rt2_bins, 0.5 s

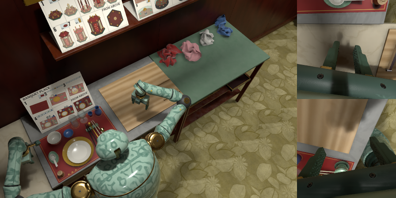R 403 -344 199, 1 2 -100, -90 -44 -2, 90. L 472 391 194, -1 0 -100, -96 26 1, 29. Base. Camera -292 161 1627, 41 -34 -84, -60 -80 3

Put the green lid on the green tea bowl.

0 131 101 132 128 128 128 47 128 128 128 128 128 128 188 128 128 128
